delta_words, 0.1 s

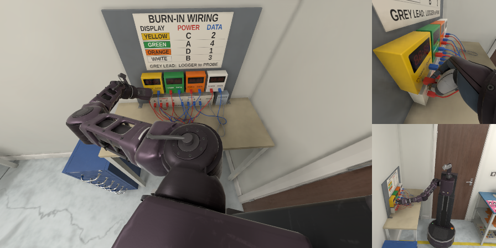R -216 466 589, -1 75 66, 100 0 2, 3, tips 11 28 104, 13 50 106, 5 38 52, -9 36 47, -18 35 43. Base. Head -78 52. Camera 610, 0 79 61, 100 0 0

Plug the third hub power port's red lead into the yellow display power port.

R left 4 down 1 away 8 tipaway 0 close 3t506530486i507467481m500500500r500500500l501499500 B500500500
